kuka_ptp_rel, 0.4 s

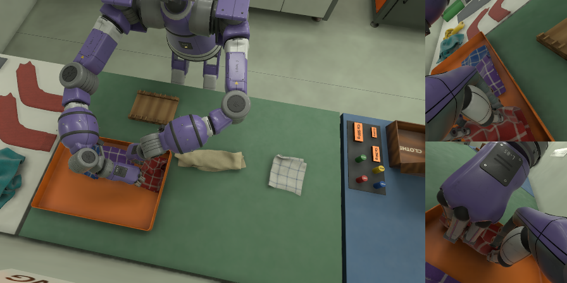R joints 101 25 -77 52 115 -68 -73, 609 -70 58, 0 10 -99, 0 99 10, 1, tips 16 35 125, 22 52 126, 4 51 125, -13 47 122. L joints 106 16 -88 76 96 -59 -36, 524 -68 58, 0 11 -99, 1 99 11, 0, tips 12 -33 125, 20 -47 125, 5 -50 126, -13 -48 122. Torso joints 400. Base. Camera 777 237 971, -38 -5 -93, -18 98 2

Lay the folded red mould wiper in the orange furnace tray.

R: PTP_REL {A1 -2.52, A2 1.57, A3 2.37, A4 -3.14, A5 1.45, A6 -1.72, A7 -5.77}
R: GRIP(0.0)
L: PTP_REL {A1 -1.04, A2 -5.95, A3 -0.80, A4 -5.78, A5 -1.62, A6 0.05, A7 0.53}
L: GRIP(0.0)
